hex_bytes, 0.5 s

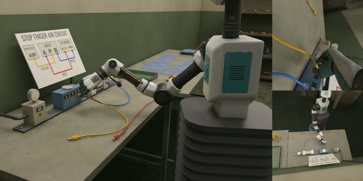R -277 464 1303, -62 72 30, -41 2 -91, 6, tips 16 31 124, 16 59 125, 7 45 62, -10 43 56, -22 42 51. Base. Camera 557, 1 31 95, 100 -3 0

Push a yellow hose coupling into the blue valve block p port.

8227E68C77FB8247DCFFF800800800800800800800800800800800800800800800800800800
